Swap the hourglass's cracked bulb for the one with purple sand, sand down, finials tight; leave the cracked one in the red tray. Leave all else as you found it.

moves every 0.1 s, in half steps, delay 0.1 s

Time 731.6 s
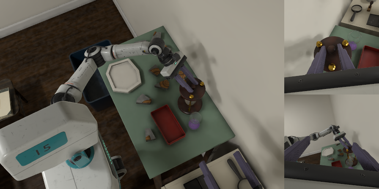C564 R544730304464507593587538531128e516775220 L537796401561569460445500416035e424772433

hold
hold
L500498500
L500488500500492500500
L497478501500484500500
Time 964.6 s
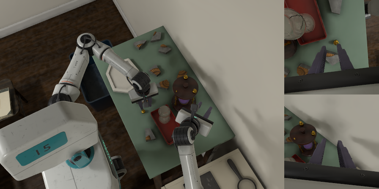C564 R545776368540563567586500448035e525770258 L478828393500600501407500462032e419754437

L485526495500480500500
hold
hold
L502502501
L502518501
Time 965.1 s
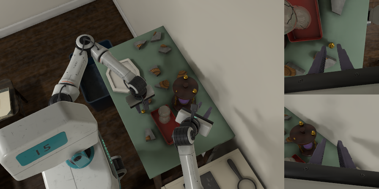C564 R545776368540563566586500448035e525770258 L475833392500600500413500451032e416757438

L500536500
L500540500
L501534498
L501520498
hold
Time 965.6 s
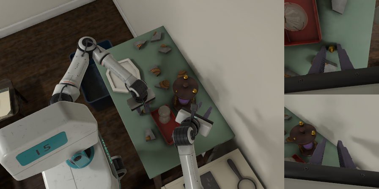C564 R545777368540563566586500448035e525770258 L475842392500600500413500451032e417760437

hold
L499500502500500500468
hold
L500500500
hold
hold
